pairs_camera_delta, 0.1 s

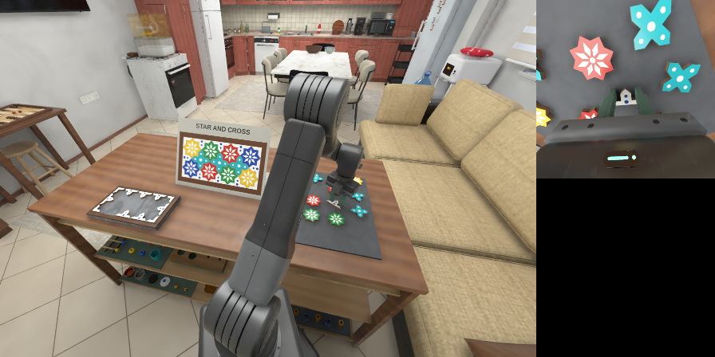R 280 94 838, 0 77 64, 70 46 -55, 34. Base. Camera 633, 0 -77 -64

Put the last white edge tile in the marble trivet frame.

position x=+0 y=+0 z=+0 rotation rx=+0.1 ry=+0.0 rz=+0.0 grip=-24 | base forward=+0 left=+0 turn_left=+0.0
